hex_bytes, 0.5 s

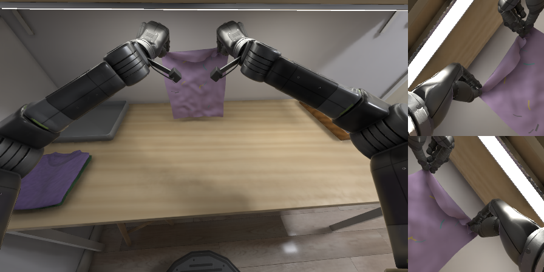R 62 148 568, -7 53 84, -41 -79 46, 0, tips 13 39 125, 21 45 124, 4 51 127, -12 47 122, -28 49 109. L -132 148 553, -6 53 85, -33 79 -52, 0, tips 15 -37 125, 22 -50 126, 3 -50 125, -12 -47 122, -28 -49 109. Base. Head -3 36. Camera 496, 1 72 69, 100 -1 0

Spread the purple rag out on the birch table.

8247AE80E81E804829FFF80080080080080080080080080080080080080080080081E85480D7DD8037DBFFF800800800800800800800800800800800800800800800800800800800800
